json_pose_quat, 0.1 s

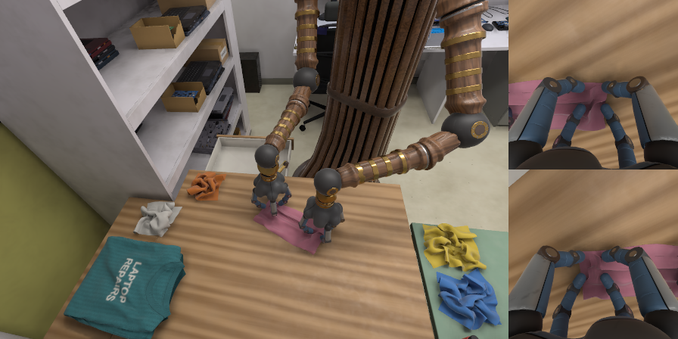R 627 75 802, 0 0 -100, 58 82 0, 50, tips 0 -35 179, 35 0 179, 0 34 179, -35 0 179. L 579 286 802, 0 0 -100, -82 57 0, 51, tips 0 35 179, 35 0 179, 0 -35 179, -35 0 179. Base. Camera 1010 542 1699, -38 -55 -74, -74 66 -11
{"right": {"position": [0.627, 0.075, 0.802], "rotation": [0.002, 0.302, 0.953, 0.002], "gripper": 0.050, "thumb": [0.000, -0.035, 0.179], "index": [0.035, 0.000, 0.179], "middle": [0.000, 0.034, 0.179], "ring": [-0.035, 0.000, 0.179]}, "left": {"position": [0.579, 0.286, 0.802], "rotation": [0.002, -0.462, 0.887, -0.001], "gripper": 0.051, "thumb": [0.000, 0.035, 0.179], "index": [0.035, 0.000, 0.179], "middle": [0.000, -0.035, 0.179], "ring": [-0.035, 0.000, 0.179]}, "base": [0.000, 0.000, 0.000]}

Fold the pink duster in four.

{"right": {"position": [0.626, 0.074, 0.802], "index": [0.036, 0.000, 0.179], "middle": [0.000, 0.035, 0.178], "ring": [-0.035, 0.000, 0.178]}, "left": {"position": [0.577, 0.287, 0.802], "middle": [0.000, -0.036, 0.179]}}
